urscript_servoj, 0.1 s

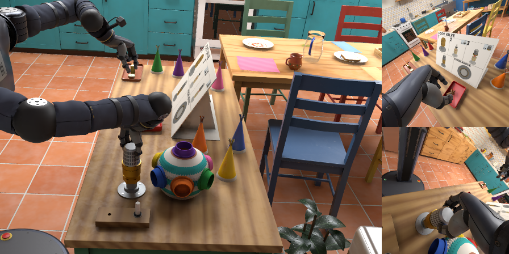R joints 85 19 -95 64 -54 83 86, 534 -45 950, 0 0 -100, -70 72 0, 42, tips 15 19 124, 21 76 125, 3 75 125, -12 69 122, -27 71 109. L joints 88 69 -80 137 55 -108 134, 459 311 1073, 33 -14 -93, -38 -92 0, 16, tips 15 -25 124, 15 -69 126, 7 -44 74, -10 -40 66, -21 -38 59. Torso joints 713. Base. Camera 742 -1023 1615, -3 87 -50, 99 8 7
servoj([1.4886, 0.3320, -1.6527, 1.1197, -0.9437, 1.4551, 1.5090]) # right
rq_move(145) # right
set_thumb([0.015, 0.019, 0.124]) # right
set_index([0.021, 0.076, 0.125]) # right
set_middle([0.003, 0.075, 0.125]) # right
set_ring([-0.012, 0.069, 0.122]) # right
set_little([-0.027, 0.071, 0.109]) # right
servoj([1.5441, 1.2010, -1.3960, 2.3843, 0.9548, -1.8825, 2.3322]) # left
rq_move(212) # left
set_thumb([0.015, -0.025, 0.124]) # left
set_index([0.015, -0.069, 0.126]) # left
set_middle([0.007, -0.044, 0.074]) # left
set_ring([-0.010, -0.040, 0.066]) # left
set_little([-0.021, -0.038, 0.059]) # left
set_torso([0.713])
set_base([0.000, 0.000, 0.0000])

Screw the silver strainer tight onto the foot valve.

servoj([1.4874, 0.3279, -1.6529, 1.1131, -0.9435, 1.4606, 1.4997]) # right
rq_move(179) # right
set_ring([-0.012, 0.070, 0.122]) # right
set_little([-0.027, 0.072, 0.109]) # right
rq_move(211) # left
set_middle([0.006, -0.044, 0.073]) # left
set_little([-0.021, -0.039, 0.059]) # left
set_base([0.000, 0.000, 0.0001])
